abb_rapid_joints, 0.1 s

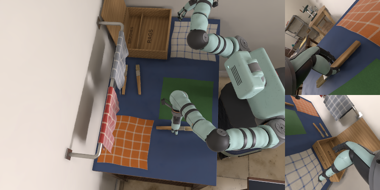R joints 154 24 71 122 15 145 5, 339 -446 234, 0 0 -100, 100 0 0, 81, tips 13 -10 103, 18 89 104, 3 90 105. L joints 142 33 -108 95 -119 119 -68, 557 52 18, 0 0 -100, -32 -95 0, 16, tips 13 -24 104, 18 -52 105, 3 -52 106. Torso joints 54. Base. Camera 686 396 1364, -1 -39 -92, -97 23 -9
T_ROB_R: MoveAbsJ [154.1,24.4,71.0,121.8,15.4,145.0,5.1], vmax, fine, tool0;
T_ROB_R: g_MoveTo 80.6;
T_ROB_R: Set_thumb [12.6,-10.3,103.3];
T_ROB_R: Set_index [17.8,89.0,104.3];
T_ROB_R: Set_middle [3.4,89.6,105.3];
T_ROB_L: MoveAbsJ [141.6,33.4,-107.7,94.8,-119.2,119.3,-67.9], vmax, fine, tool0;
T_ROB_L: g_MoveTo 16.2;
T_ROB_L: Set_thumb [12.9,-23.5,104.4];
T_ROB_L: Set_index [18.2,-52.2,105.5];
T_ROB_L: Set_middle [3.2,-52.5,105.5];
Set_torso [53.9];
Set_base [0.0,0.0,0.0];

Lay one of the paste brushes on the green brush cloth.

T_ROB_L: MoveAbsJ [143.0,33.7,-107.8,94.5,-118.5,120.0,-69.3], vmax, fine, tool0;
T_ROB_L: g_MoveTo 1.2;
T_ROB_L: Set_thumb [13.7,-35.3,101.0];
T_ROB_L: Set_index [17.8,-45.3,103.4];
T_ROB_L: Set_middle [3.4,-47.5,103.6];
